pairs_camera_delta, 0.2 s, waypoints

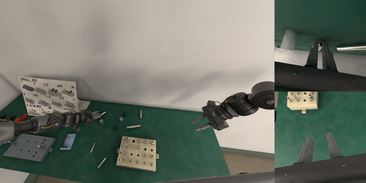R 305 174 545, -57 59 56, -8 -73 68, 30. L -293 183 796, 55 9 83, -68 -54 51, 11. Base. Camera 727, 0 -68 -73

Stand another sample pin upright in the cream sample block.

R: position x=+0 y=+0 z=+0 | L: position x=+15 y=-22 z=-39 rotation rx=-2.5 ry=+0.5 rz=-3.2 grip=-11 | base forward=+0 left=+0 turn_left=+0.0
